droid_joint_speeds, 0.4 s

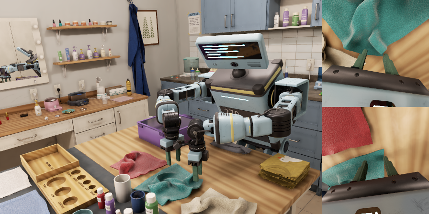R joints 119 13 -94 71 -89 86 -28, 585 -50 39, -1 0 -100, -100 5 1, 46. L joints 118 21 -92 73 89 -87 -11, 605 121 41, 1 0 -100, -89 -45 -1, 46. Torso joints 367. Base. Camera 1304 771 619, -61 -75 -27, -76 64 -7

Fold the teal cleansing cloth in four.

[-0.05, -0.01, -0.02, -0.02, -0.03, -0.04, -0.01, 0.58, -0.05, -0.01, -0.02, -0.03, -0.03, 0.04, 0.02, 0.58, 0.001, 0.000, 0.000, 0.000]
